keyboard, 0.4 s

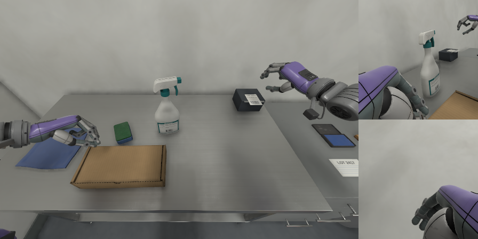R 330 266 442, -19 68 71, -38 -72 58, 30, tips 15 25 124, 23 69 125, 6 69 125, -10 41 66. L -259 343 226, 52 85 -4, -44 23 -87, 0, tips 15 -42 124, 24 -50 125, 6 -50 125, -10 -41 61. Base. Head 0 47. Camera 498, 0 73 68, 100 0 0

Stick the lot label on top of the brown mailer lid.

R> d15 f38 w7 i3 e2 j4
